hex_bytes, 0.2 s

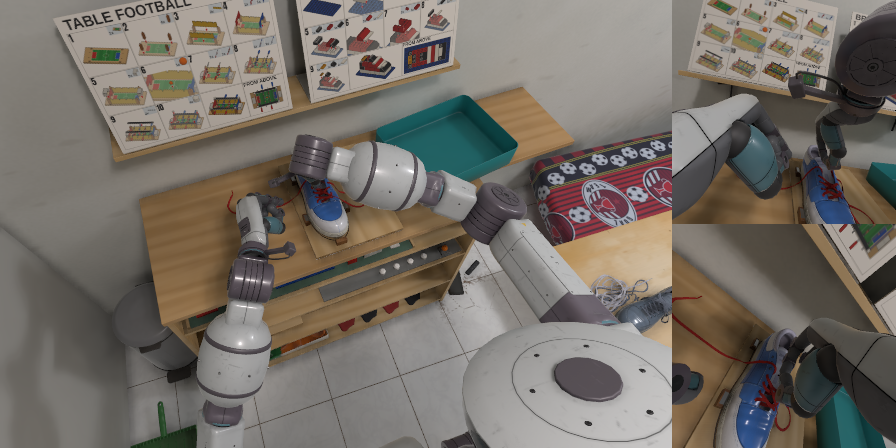R -57 894 725, 22 97 6, -28 0 96, 0, tips 25 50 134, 30 65 136, 9 56 79. L -143 844 605, 39 59 71, 62 40 -67, 0, tips 30 -55 100, 26 -60 154, 8 -55 93. Base. Camera 1826, 0 84 54, 100 0 0

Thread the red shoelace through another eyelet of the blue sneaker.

7B08047987B59B77C5FFF800800800800800800800800800800800800800800800FFF800800800800800800800800800800800800
